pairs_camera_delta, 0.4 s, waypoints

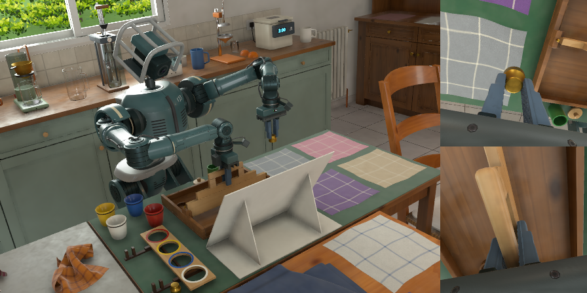R 24 125 1657, 9 91 41, 55 30 -78, 12. L 205 -48 1786, 9 91 41, -85 28 -45, 22. Base. Camera 901, -9 -91 -41

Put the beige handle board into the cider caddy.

R: position x=+1 y=+12 z=+5 rotation rx=+0.0 ry=+0.1 rz=+0.0 grip=-11 | L: position x=+0 y=+0 z=+0 grip=-22 | base forward=+0 left=+0 turn_left=+0.0
